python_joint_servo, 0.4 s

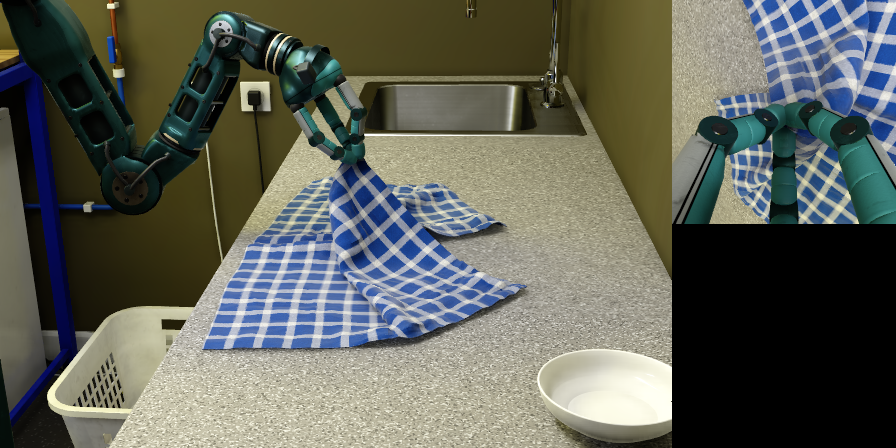R joints 36 16 135 -27 -80 -166, 396 -332 1062, 25 -49 -84, -37 75 -55, 0, tips 0 -5 153, 6 4 153, -11 6 153. Torso joints 691. Camera -425 -1362 1432, 57 75 -34, 79 -62 -3
arm.servo_j([0.622, 0.273, 2.350, -0.467, -1.399, -2.903])
arm.gripper.move(0.000)
arm.move_thumb(0.000, -0.005, 0.153)
arm.move_index(0.006, 0.004, 0.153)
arm.move_middle(-0.011, 0.006, 0.153)
torso.move(0.691)

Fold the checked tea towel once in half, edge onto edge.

arm.servo_j([0.489, -0.064, 2.427, -0.721, -1.169, -2.673])
arm.move_thumb(0.000, 0.008, 0.146)
arm.move_index(-0.010, -0.005, 0.142)
arm.move_middle(0.005, -0.003, 0.143)
